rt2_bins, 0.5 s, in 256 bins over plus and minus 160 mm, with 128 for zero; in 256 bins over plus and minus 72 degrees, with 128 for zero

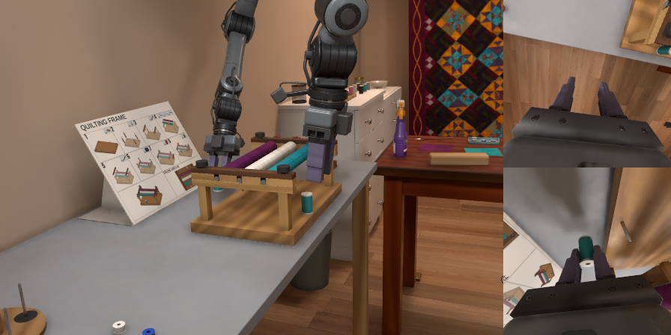R 269 -8 871, 23 44 -87, -89 46 -1, 26. L 91 497 1012, 12 -7 -99, -51 -86 0, 44. Base. Camera 293 1357 1262, -9 -96 -26, -99 11 -6

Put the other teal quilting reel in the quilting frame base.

0 116 130 149 128 127 162 255 128 128 128 128 128 128 134 128 128 128
